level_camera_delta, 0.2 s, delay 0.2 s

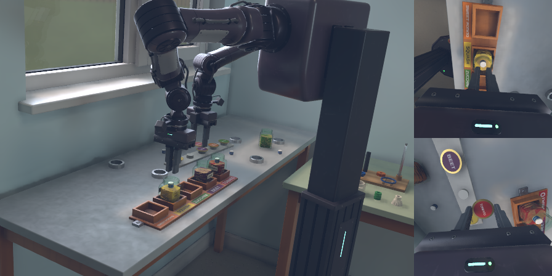R 18 510 1615, -1 100 0, 75 1 -67, 46. L -55 480 1245, 0 100 0, -87 0 49, 12. Base. Camera 1421, 3 29 96, 100 -9 0

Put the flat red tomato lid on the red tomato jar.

R551473408500481499496 L500501500 B500500500
